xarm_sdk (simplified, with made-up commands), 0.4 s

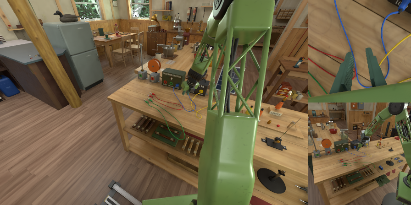R 800 -135 956, 37 6 -93, 16 -99 0, 26. Base. Head -6 38. Camera 26 187 1502, 78 -8 -62, -10 -100 0
arm.set_servo_cartesian([800.3, -134.6, 955.6, 179.9, -22.1, 9.3])
arm.set_gripper_position(216)
base.move(0.0, 0.0, 0.0)
head.move(-5.5, 38.2)

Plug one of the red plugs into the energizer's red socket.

arm.set_servo_cartesian([800.2, -134.8, 955.6, 179.9, -22.1, 9.3])
base.move(55.5, 80.5, -1.8)
